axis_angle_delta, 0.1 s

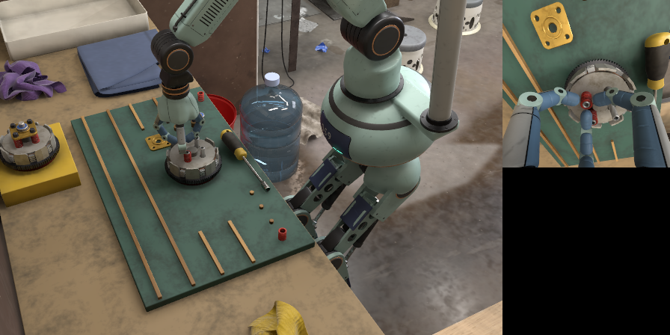R 480 -4 88, 0 0 -100, -69 72 0, 22, tips 0 -19 133, 17 10 132, -16 10 132. Base. Camera 785 989 940, -33 -67 -67, -90 44 0

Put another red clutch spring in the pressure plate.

position: -0.7 -1.1 1.2; rotation: 0.00 -0.04 -1.00 1.0; gripper: 2.6; thumb: 0.0 -0.2 0.0; index: 0.2 0.1 0.0; middle: -0.2 0.1 0.0
base: 0.0 0.0 0.0
